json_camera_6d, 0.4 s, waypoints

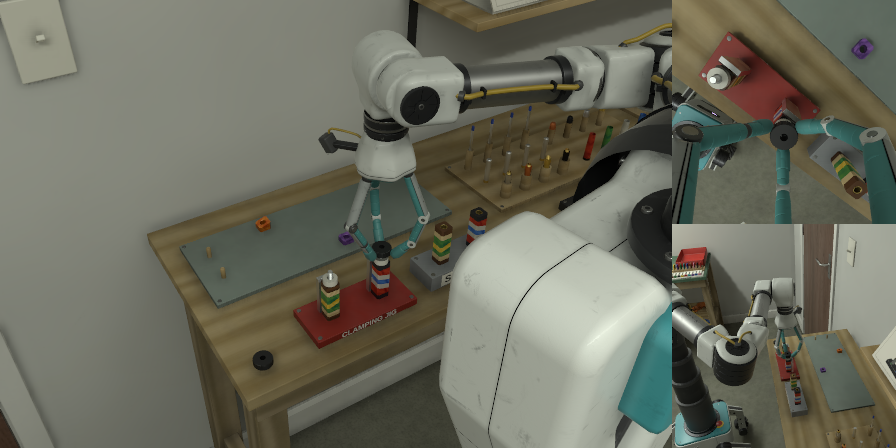R 69 36 1002, 2 78 62, 75 -42 51, 26, tips 0 -20 199, 16 11 199, -17 9 199. Camera 748, -1 -79 -62
{"arm": {"position": [0.069, 0.036, 1.002], "rotation": [-0.656, -0.461, 0.597, 0.754, -0.418, 0.507], "gripper": 0.026, "thumb": [0.000, -0.020, 0.199], "index": [0.016, 0.011, 0.199], "middle": [-0.017, 0.009, 0.199]}}

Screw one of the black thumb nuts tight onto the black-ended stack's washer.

{"arm": {"position": [0.069, 0.038, 1.003], "rotation": [-0.967, 0.168, -0.190, -0.253, -0.597, 0.761], "gripper": 0.033, "thumb": [0.000, -0.023, 0.199], "index": [0.019, 0.011, 0.199], "middle": [-0.020, 0.011, 0.199]}}
